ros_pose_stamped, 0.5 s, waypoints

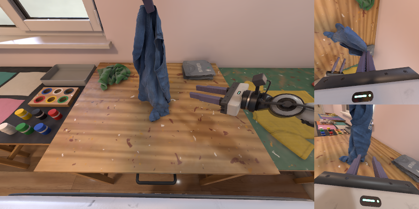R 499 -160 969, 59 72 -37, 77 -63 2, 44. L 587 31 1234, 50 -25 -83, 87 17 47, 3. Base. Camera 146 1 1307, 63 1 -77, 1 -100 0
right_pose: {position: {x: 0.4989, y: -0.1596, z: 0.9688}, orientation: {x: -0.745, y: -0.358, z: -0.512, w: 0.235}}
right_gripper: {position: 0.0443}
left_pose: {position: {x: 0.5868, y: 0.0309, z: 1.2340}, orientation: {x: 0.641, y: 0.710, z: 0.079, w: 0.280}}
left_gripper: {position: 0.0026}
base: {forward: 0.0000, left: 0.0000, turn_left: 0.000}

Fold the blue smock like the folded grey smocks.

right_pose: {position: {x: 0.5039, y: -0.1348, z: 0.9711}, orientation: {x: -0.766, y: -0.269, z: -0.551, w: 0.194}}
right_gripper: {position: 0.0413}
left_pose: {position: {x: 0.6102, y: 0.0278, z: 1.2361}, orientation: {x: 0.618, y: 0.725, z: 0.097, w: 0.287}}
left_gripper: {position: 0.0049}
base: {forward: 0.0001, left: -0.0001, turn_left: 0.000}
